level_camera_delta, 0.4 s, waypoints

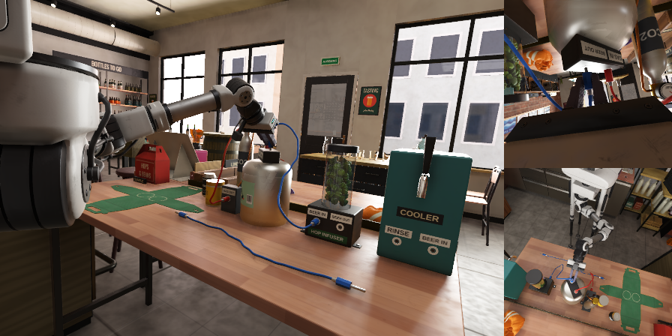R 63 45 922, 46 60 65, -82 0 57, 16. Camera 327, 1 15 99, 100 -6 0

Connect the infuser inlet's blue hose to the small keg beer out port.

R500532505495499503484
